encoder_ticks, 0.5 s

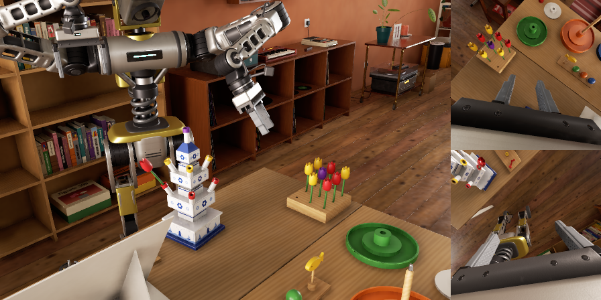R joints 129 59 -81 131 -45 106 -99, 240 -200 1237, 0 0 -100, 0 -100 0, 110. L joints 119 38 -124 103 79 -82 112, 509 259 1085, 33 40 -85, 76 -65 -1, 41. Torso joints 487. Base. Camera 1525 -210 1505, -87 29 -40, 33 94 -3
3516,2717,1128,3536,1533,3258,916,110,3403,2478,639,3225,2951,1115,3327,41,487,0,0,2048

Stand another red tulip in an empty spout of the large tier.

3515,2717,1127,3537,1532,3257,917,110,3249,2647,646,3201,2709,1233,3229,38,487,0,0,2048
